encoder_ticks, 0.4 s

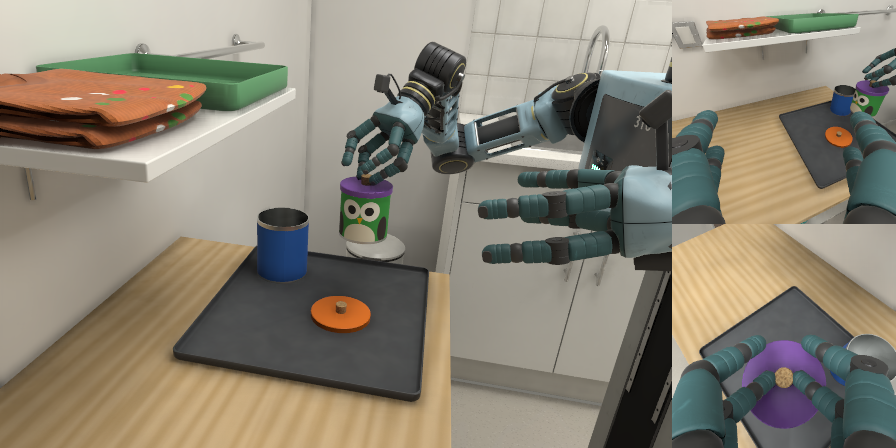R joints 51 33 -36 124 -129 91 -64, 505 -65 258, 58 42 -70, 58 -81 0, 30, tips 19 -23 131, 19 23 131, -19 15 130, -19 -15 130. L joints -15 42 54 138 97 -71 70, 413 314 336, 79 -55 -27, -58 -81 -5, 112, tips 19 66 131, 19 -66 131, -19 -66 131, -19 66 131. Torso joints 644. Base. Camera 612 739 499, -8 -92 -39, -100 6 6
2632,2418,1638,3461,584,3084,1316,30,19,-23,131,19,23,131,-19,15,130,-19,-15,130,1872,2523,2664,3618,3157,1246,2840,112,19,66,131,19,-66,131,-19,-66,131,-19,66,131,644,0,0,2048

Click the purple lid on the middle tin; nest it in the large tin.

2618,2450,1665,3432,611,3054,1269,30,19,-23,131,19,23,132,-19,2,125,-19,-3,125,1872,2523,2664,3618,3156,1246,2840,112,19,66,131,19,-66,131,-19,-66,131,-19,66,131,644,0,0,2048
